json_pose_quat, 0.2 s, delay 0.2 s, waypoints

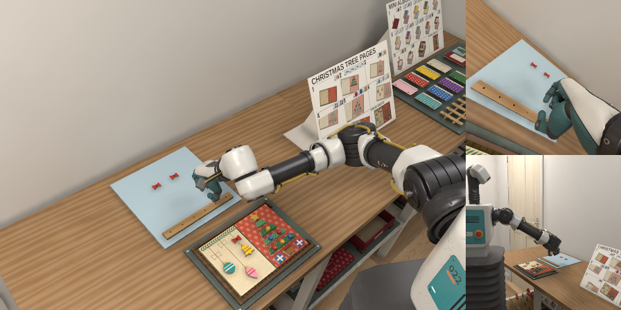R 369 -529 67, -3 6 -100, 50 -87 -6, 9, tips 17 30 106, 17 64 108, 7 43 74, -10 40 66, -21 39 60. Base. Camera 530 229 1008, -20 -68 -71, -98 19 9
{"arm": {"position": [0.369, -0.529, 0.067], "rotation": [0.030, -0.966, -0.257, 0.007], "gripper": 0.009, "thumb": [0.017, 0.030, 0.106], "index": [0.017, 0.064, 0.108], "middle": [0.007, 0.043, 0.074], "ring": [-0.010, 0.040, 0.066], "little": [-0.021, 0.039, 0.060]}, "base": [0.000, 0.000, 0.000]}

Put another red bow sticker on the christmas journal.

{"arm": {"position": [0.415, -0.618, 0.066], "rotation": [0.010, -0.965, -0.261, 0.003], "thumb": [0.017, 0.029, 0.106], "ring": [-0.010, 0.040, 0.065]}}
